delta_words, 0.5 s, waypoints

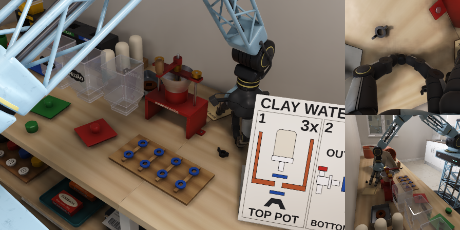R 212 703 853, -1 100 -1, -14 0 99, 15, tips 0 -22 175, 30 119 162, 0 16 177, -30 119 162. Camera 728, 1 59 80, 100 -2 0

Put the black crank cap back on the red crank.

R left 9 up 75 away 6 close 14t500529486i500487509m500456472r500487509
